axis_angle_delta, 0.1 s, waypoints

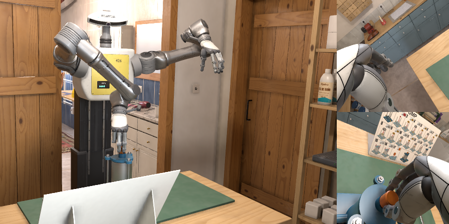R 551 -144 217, 0 0 -100, 87 -49 0, 19, tips 16 32 134, 26 69 135, 6 66 135, -10 44 64. L 521 340 553, 0 0 -100, -100 0 0, 104, tips 9 10 133, 25 -112 135, 7 -113 135, -11 -113 131. Base. Camera 1878 -829 626, -81 56 -16, 56 83 4

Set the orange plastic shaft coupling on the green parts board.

right position: 0.1 0.0 0.1; rotation: 0.24 0.21 -0.95 0.9; gripper: 0.5; thumb: 0.1 2.2 -0.7; index: -0.2 -1.2 -0.3; middle: 0.1 -0.8 -0.4; ring: 0.0 0.1 -0.2
left position: 0.0 0.0 0.0; rotation: 0.61 -0.79 -0.07 0.1
base: 0.1 -0.1 0.0
